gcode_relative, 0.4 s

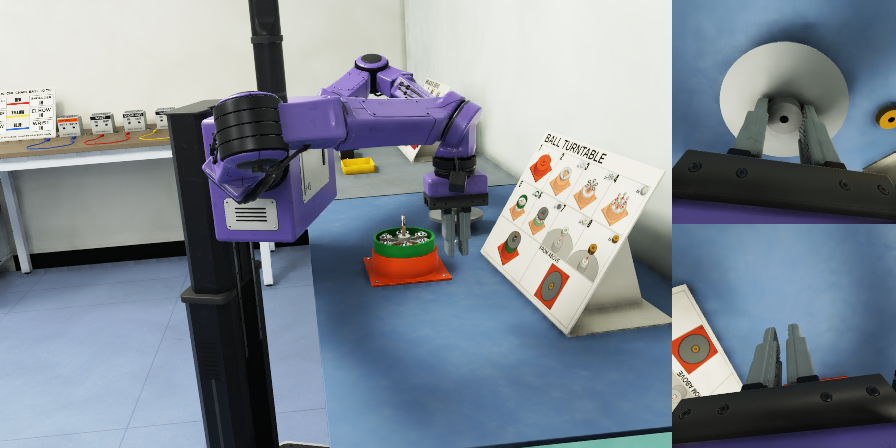R 443 -260 1012, 0 -1 -100, -95 -31 0, 12. L 394 304 913, 0 0 -100, 83 -56 0, 35. Base. Camera 533 -1302 1385, -26 92 -30, 97 25 -7

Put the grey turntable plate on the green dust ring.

T2 G91 G1 X-7.5 Y-58.5 Z58.9 A0.0 B0.0 C0.0 S24.7
